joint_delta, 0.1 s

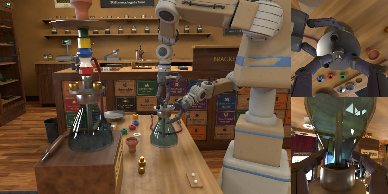R joints 22 0 -55 76 -14 -22 -73, 405 139 120, 45 76 -46, -86 51 0, 49, tips 0 -35 146, 0 31 146. L joints 107 9 -123 92 -59 14 79, 409 144 208, 1 0 -100, 6 100 0, 21, tips 0 16 142, 0 -21 145. Torso joints 506. Base. Camera -4 1048 462, 48 -85 -22, -87 -49 -1

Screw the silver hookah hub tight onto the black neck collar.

R500499499498498500500485t500530491i500462484 L516486457510548515216485t500473485i500549468 B500500500
